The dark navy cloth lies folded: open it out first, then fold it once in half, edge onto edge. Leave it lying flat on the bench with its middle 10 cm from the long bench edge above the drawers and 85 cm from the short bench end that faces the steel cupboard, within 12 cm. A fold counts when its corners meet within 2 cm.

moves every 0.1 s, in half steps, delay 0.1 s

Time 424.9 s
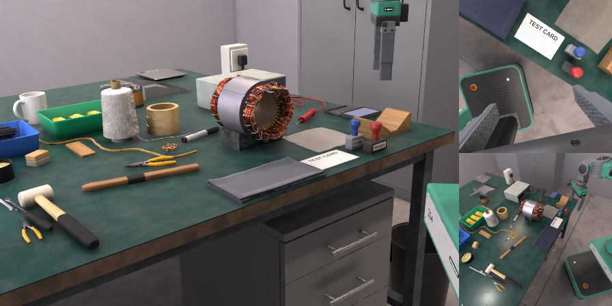C520 R580556524500600500516500599110e609476436

hold
R500500500500504500500
R497498499503508501500
R493498499505516502500
R491496500508522503500
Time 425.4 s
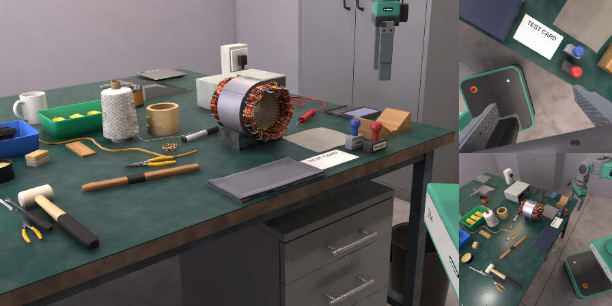C520 R580556524500600501520499598110e609476436

R490496502509528505500
R490496502510532507500
R490496502510534507500
R491494500510534507500
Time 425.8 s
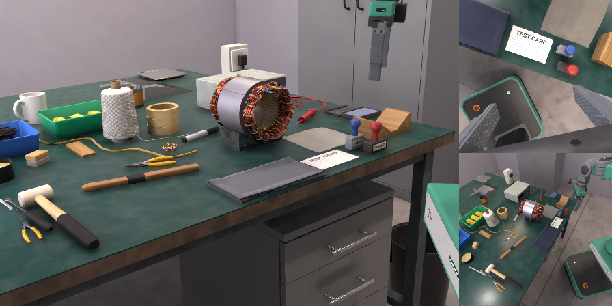C520 R578555524497600508540494592110e610476432

R489494501511532504500
R491494500511532504500
R492496502511534504500
R492494502511534506500
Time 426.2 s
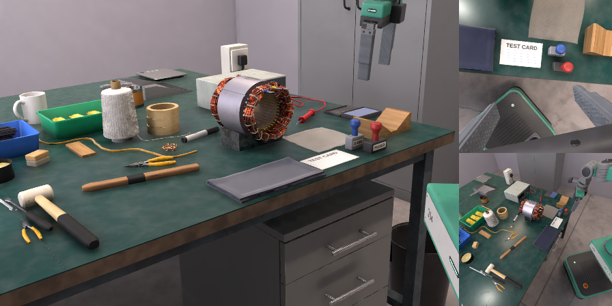C520 R576554525497599516561489579110e611476428

R491496500510532507500
R491494500510532507500
R489494501511534504500
R491494500511534504500
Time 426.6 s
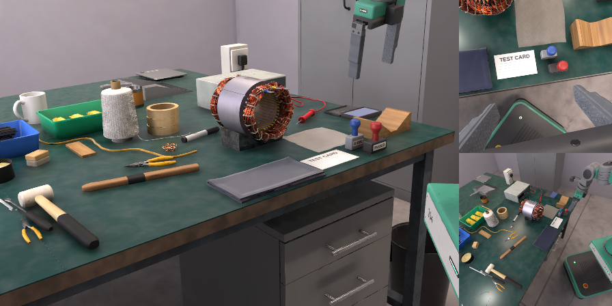C520 R574553525497597524578487561110e613476425

R494494501511532506500
R494494501510532507500
R494496501509532505500
R494496501509534505500
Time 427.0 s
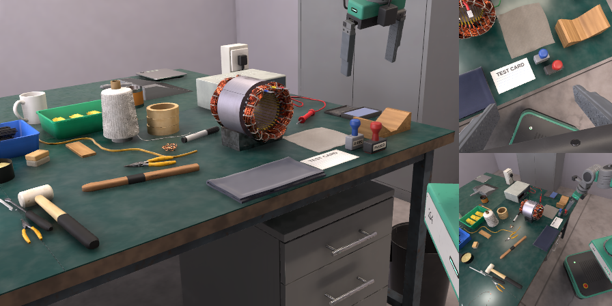C520 R572552525500595531591487539110e615476423

R494494501511534504500
R493494499511532504500
R493496499511532504500
R494496501511534506500
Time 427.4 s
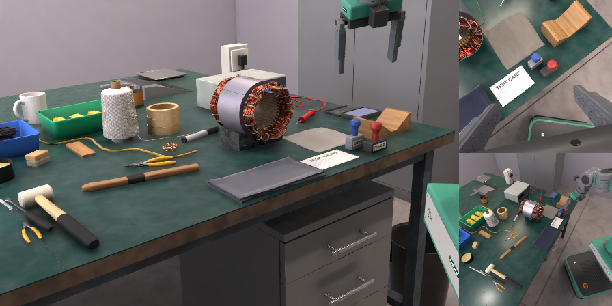C520 R571551525506593537598487516110e616476423

R492494502511534506500
R492494502509532505500
R491494500509532505500
R493496499511534504500
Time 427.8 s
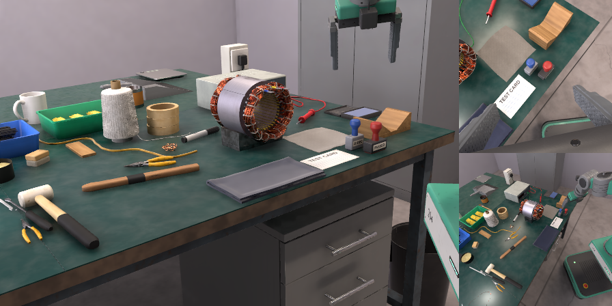C520 R569550525512590542599491491110e615476426

R493494499511534504500
R494494501511532504500
R493494499511532506500
R492494497511534506500
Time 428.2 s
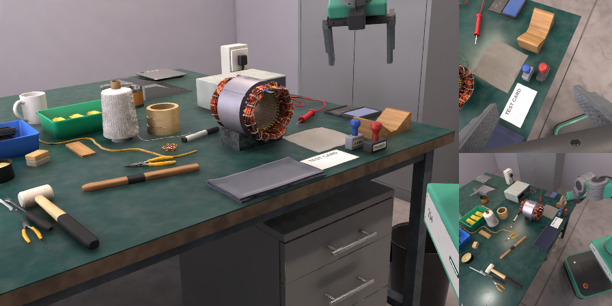C520 R568548525519587545594496467110e612476429

R492494497509534505500
R493494499509532505500
R495496498509534505500
R494496496511534504500
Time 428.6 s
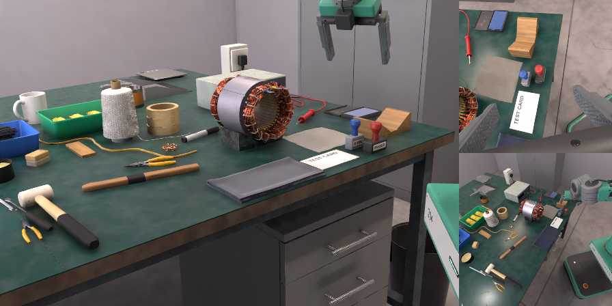C520 R566547524528585546582504443110e605476434

R495496498511532504500
R495496498509528505500
R496496500508524503500
R496498500505520502500
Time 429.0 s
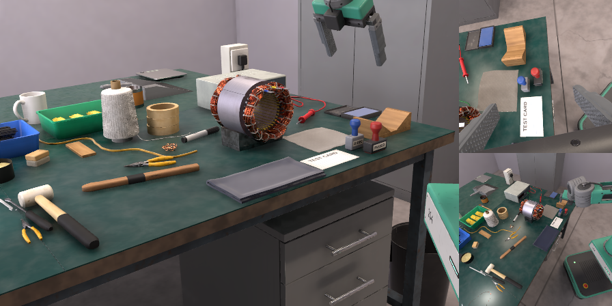C520 R565546524535583545568511428110e599477437

R497498499503512501500
R500498500
hold
hold
R499502498500500500497
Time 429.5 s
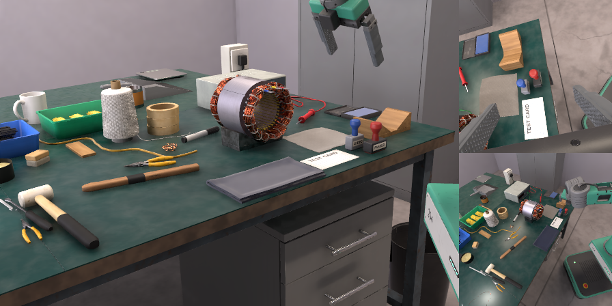C520 R565546524536582544564512424110e597477438

R492510493502498504500
R484520485502498510491
R475534474504496518500
R466544465505494524491
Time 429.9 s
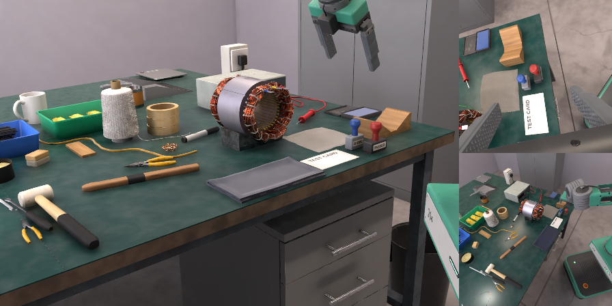C520 R562550521531583546564517425101e601477435

R460554457506492528500
R460558452505492531493
R459562449504492533500
R459562444505492535493
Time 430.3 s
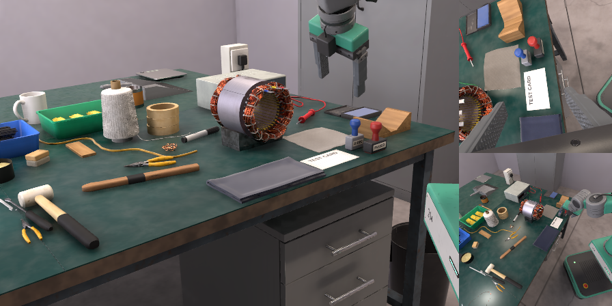C520 R554562512511585551563534430086e615479428

R458562442504492533500
R460560446504492533493
R457560449504492533500
R455560450506492532492
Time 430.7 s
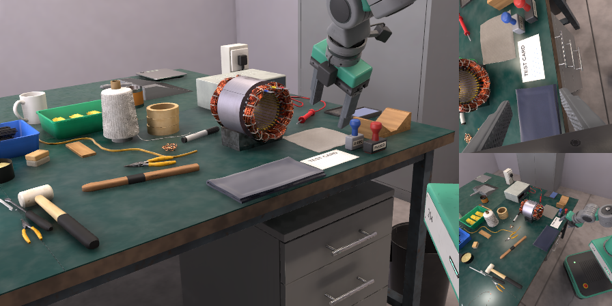C520 R547573502492583555558548434072e624482425

R450562450506492532500
R449562451506492532494
R454556453505492531500
R460552457504492527500
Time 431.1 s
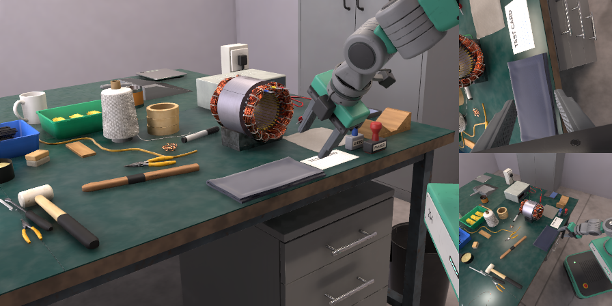C520 R537585492472577558549563439057e629486426

R469540466504492522497
R477528475503494516500
R489514485
hold
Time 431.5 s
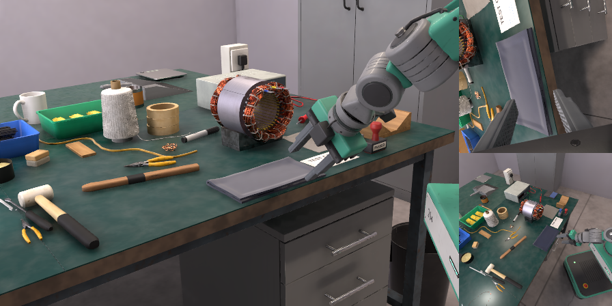C520 R531592486460571558542571443054e627487428

R499500498499500503500
hold
hold
hold
R496508506500500500505
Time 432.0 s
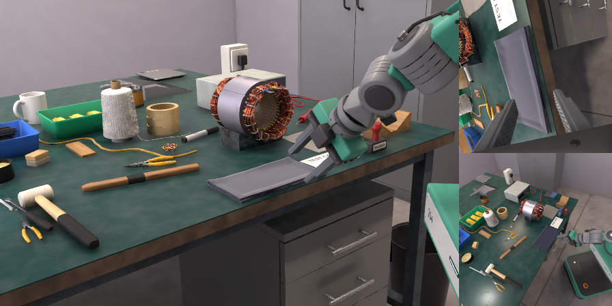C520 R531593485459570558541571443054e627488429

R492518512
R489530518
R485536525500498500507
R481544531
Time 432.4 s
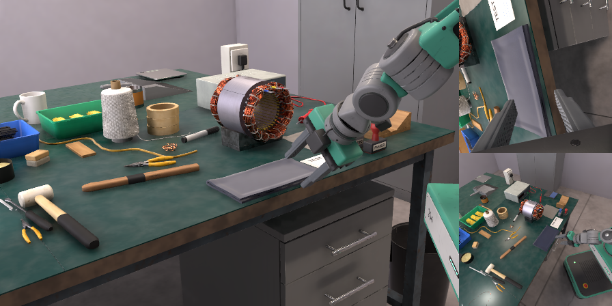C520 R529597488459570558541571443061e622488428

R480548533500500500503
R481548531500500500500
R482542528
R486532522
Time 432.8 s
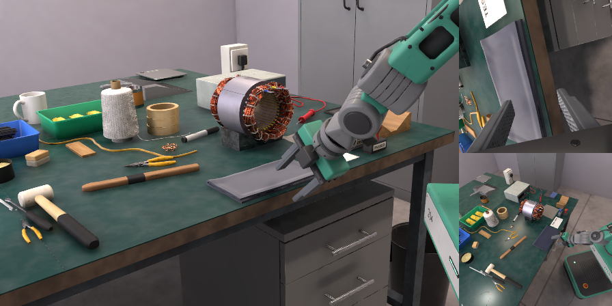C520 R525606495459571558541571443064e609489430

R491522515
R497510508
R499504503500500500504
hold
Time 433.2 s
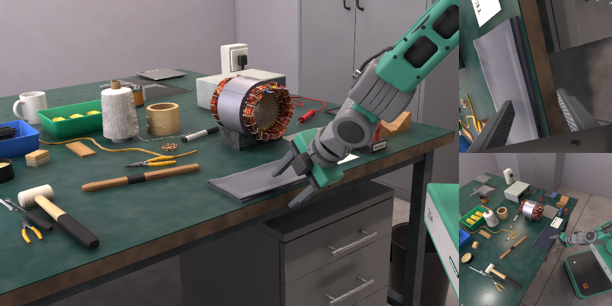C520 R524610498459571558541571443064e603491433

R500500500
hold
R500500500500500500497
hold
hold
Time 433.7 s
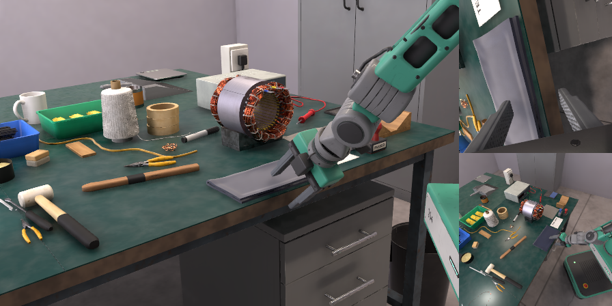C520 R523611498459571558541571443068e603491433

hold
hold
R500502500
R500504500
R500504500
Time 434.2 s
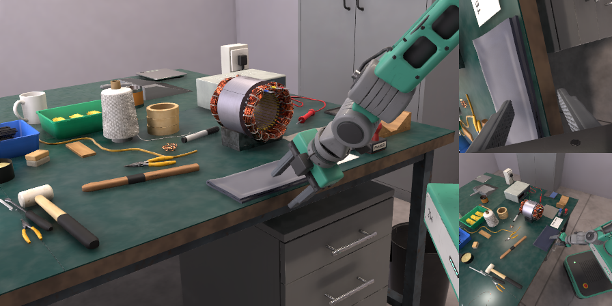C520 R523611497459571558541571443065e603491433

R498504501
R498504501
R500504500
R501504497
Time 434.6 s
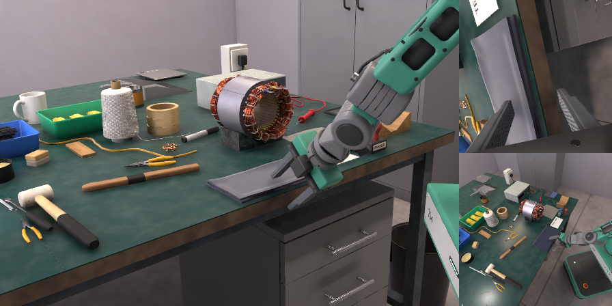C520 R523612498459571558541571443065e602491433

R501504497
R499504498
R500504500
R500504500
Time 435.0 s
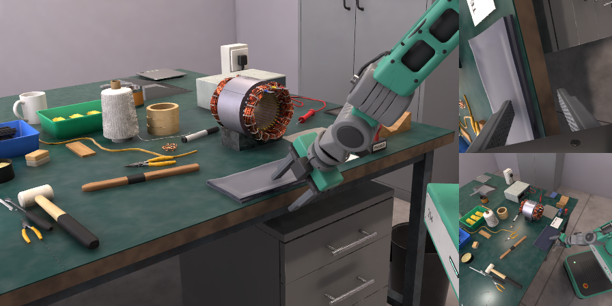C520 R523612497459571558541571443065e601492433

R500504500
R499506498
hold
R500504500
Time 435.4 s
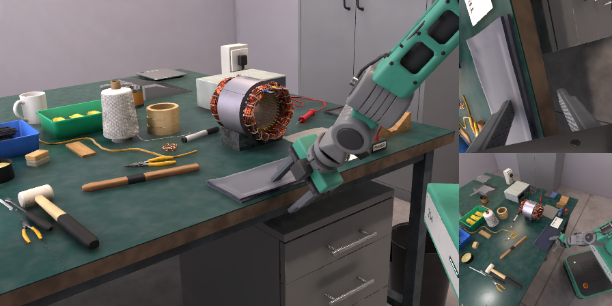C520 R523613497459571558541571443066e601492433

R500504500
R500506500
R499506498
R500498500
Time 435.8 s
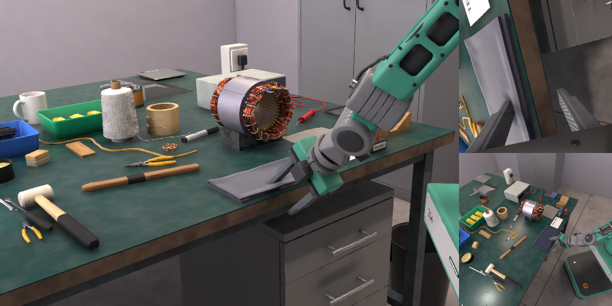C520 R523614497459570558541571443066e600492434

R500498500
hold
hold
hold
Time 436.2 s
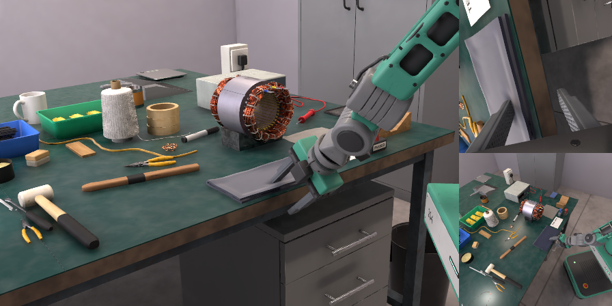C520 R523614497459570558541571443066e600492433

hold
R503500497
R506500493
R507500490
R507500490
R505502491
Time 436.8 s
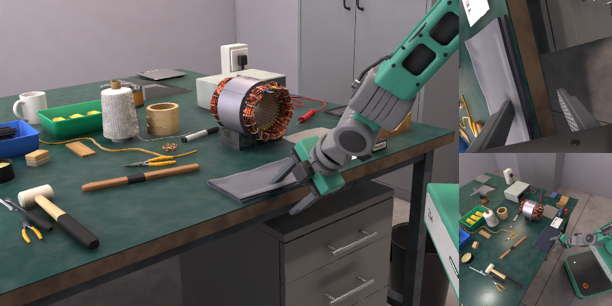C520 R524614496459570558541571443066e601492433

R506502493
R507502492
R507502492
R504502494
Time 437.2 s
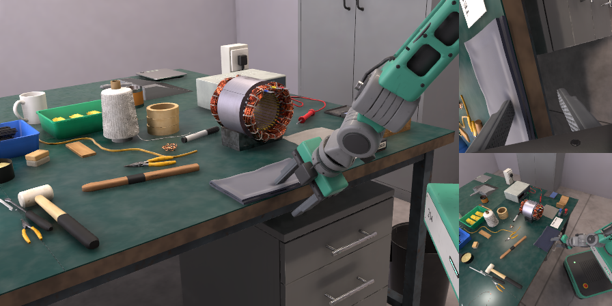C520 R525614494459570558541571443066e602492433

hold
hold
R503500497498500501500
R506500493
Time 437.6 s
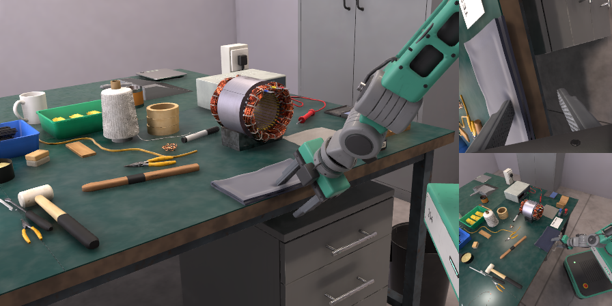C520 R526614493459571558541571443066e603492432

R507500492
R506502493
R505502491
R507502490
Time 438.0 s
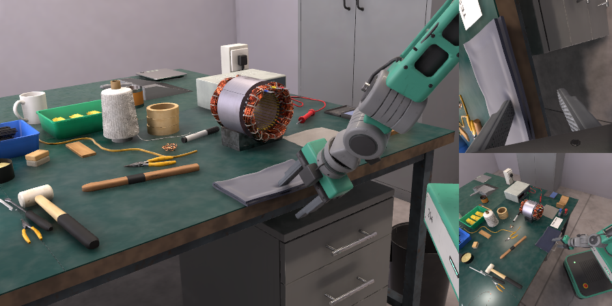C520 R527614492458571557541571443066e604491432

R507500490
R507500490
hold
hold
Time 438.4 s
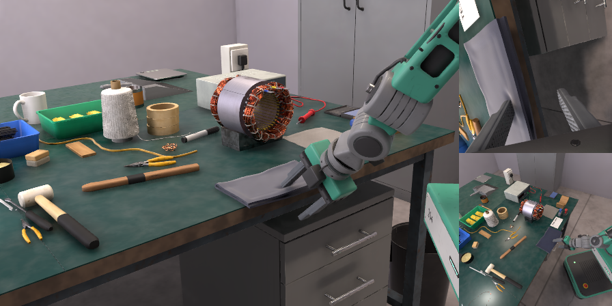C520 R528614490458571557541571443066e605491431

hold
R500494500
R500488500500500500497
R500488500501500502500
R500490500503500503492
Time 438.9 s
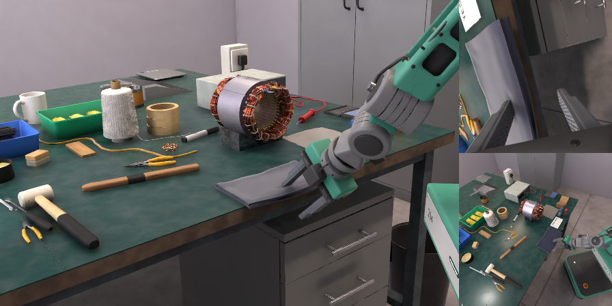C520 R528613490458571557541571442066e606491431

R502492499509500505500
R503492497512500508485
R503492497513500509500
R504492498514500511493
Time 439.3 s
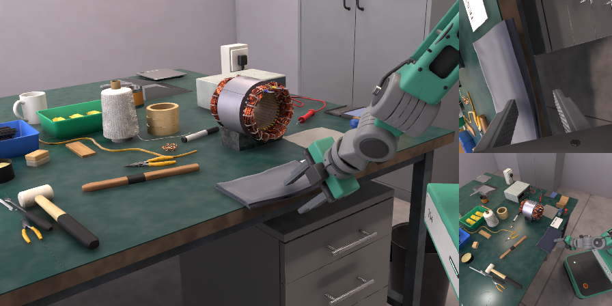C520 R529611490456566561539575446050e607491431

R503492497514500511500
R504492494516500510493
R502490495516502510500
R501490497516502510494
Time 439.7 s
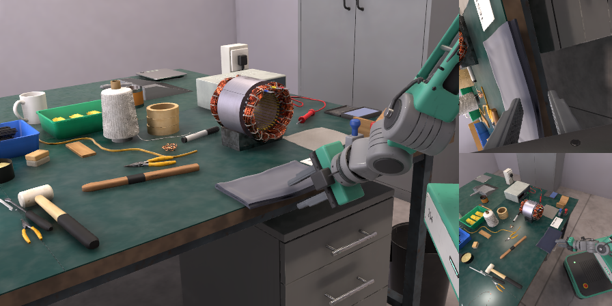C520 R529609489451556567533583454036e605494430

R501492497513500509500
R503492497512500508500
R503492497510500508500
R501494497507500506500
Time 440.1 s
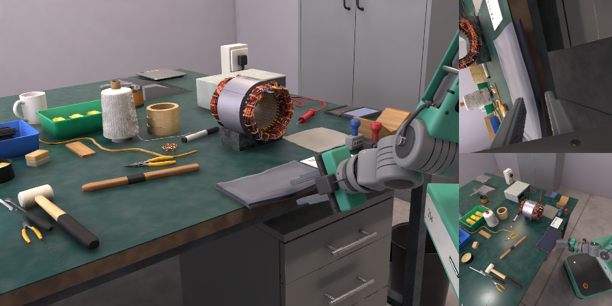C520 R530607488448546573526589463030e600499428

R500498500503500503500
R501500502503500501503
hold
R500500500
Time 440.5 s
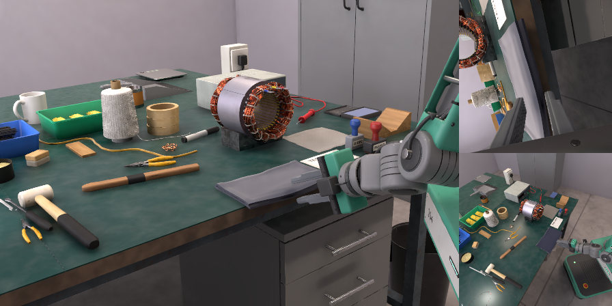C520 R530607488447543574525590465030e600500428

hold
R500500500500500500503
R500500500500500500495
hold
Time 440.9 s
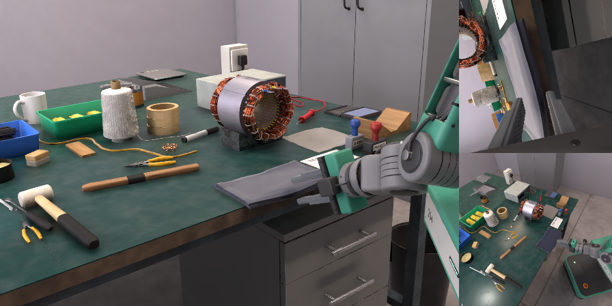C520 R530607488447542574525591465033e600500428

hold
hold
hold
R498498505
R495498509
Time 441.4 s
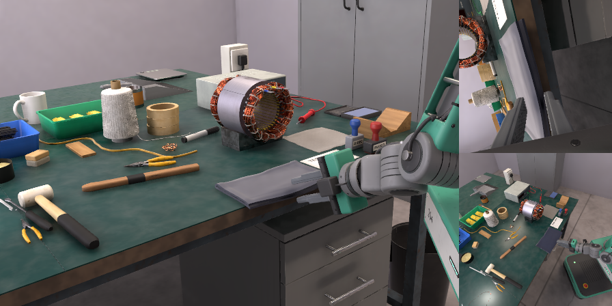C520 R530607488447542574525591466028e600500428

R494498511
R493500510
R493502510
R495504509
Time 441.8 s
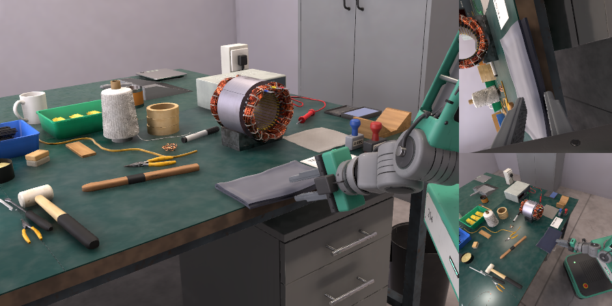C520 R529607490447542574525591465028e599500428

R497504508
R496504506
R495504504
R496504506
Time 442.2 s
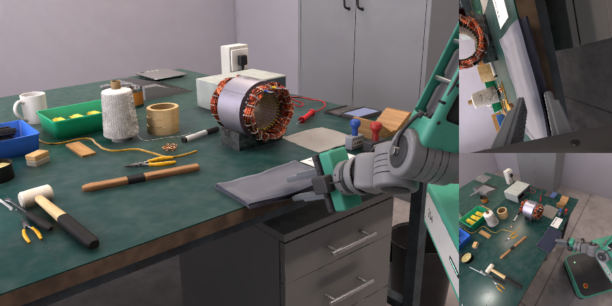C520 R528607491447542574524591465028e598500429

hold
hold
hold
R498500501
R496502502
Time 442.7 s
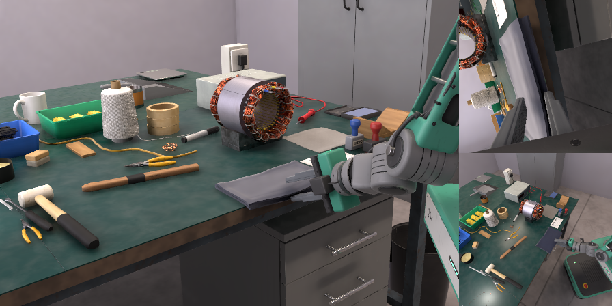C520 R527608492447542574525591466028e597501429

R496502502
R497500503
R499500503
hold
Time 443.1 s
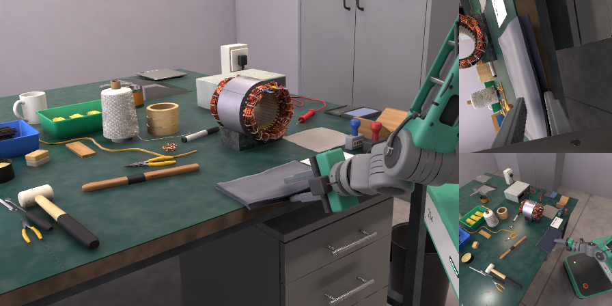C520 R527608493447542574525591466028e597501429

hold
R500500500500500500494
hold
hold
hold
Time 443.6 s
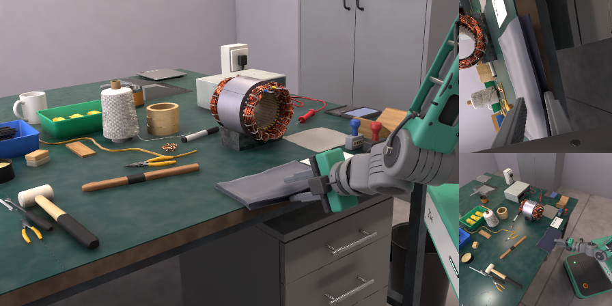C520 R527608493447542574525591466025e596501429

R500500500500500500493
hold
R500500500500500500494
hold
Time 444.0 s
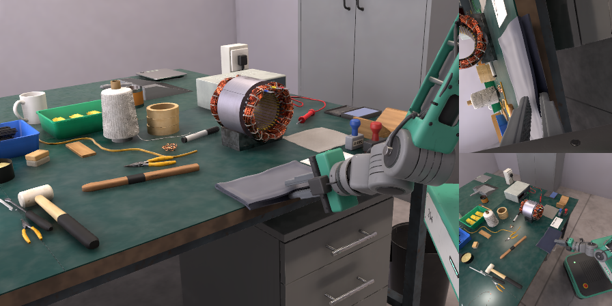C520 R527608493447542574525591466015e596501429

hold
hold
R500500500500500500495
hold
hold
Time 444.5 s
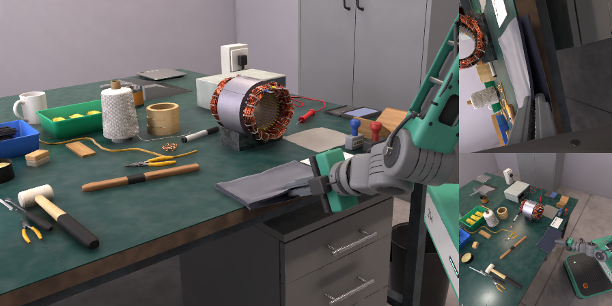C520 R527608493447542574525591466003e596501429

hold
hold
R500500500500500500490
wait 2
R500492500497498499500
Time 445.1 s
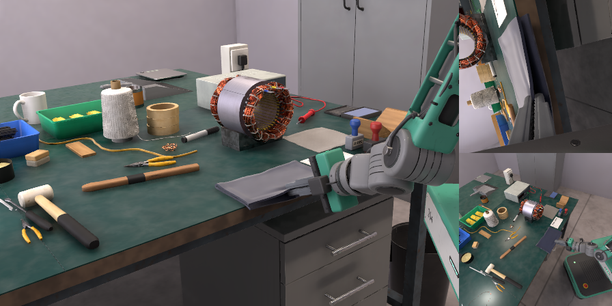C520 R527608493447542574525591465002e596501429

R501482502494498496500
R501474502493500494500
R499472503490502493500
R495468504490502492500
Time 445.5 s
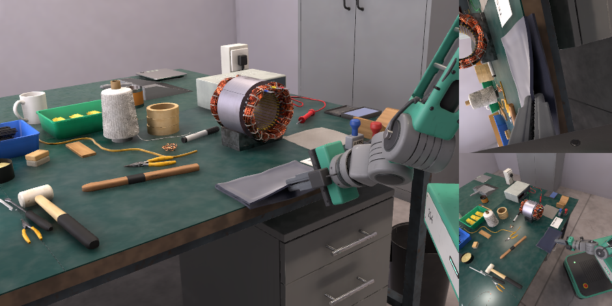C520 R527605493448546572527589463002e601497430

R495464509487500491500
R492462510487500491500
R491462513486500489500
R486462517484500490500
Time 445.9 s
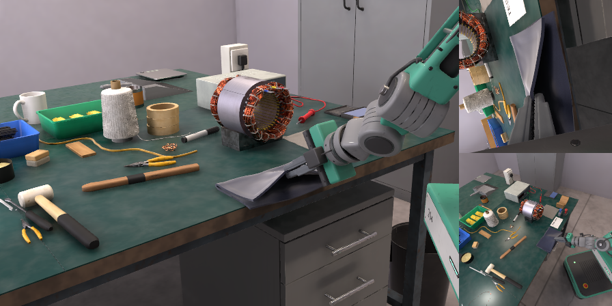C520 R526598495451554568531584456002e611490430

R484462523484500490500
R483464525484500490500
R481466526486500489500
R482468528486500489500
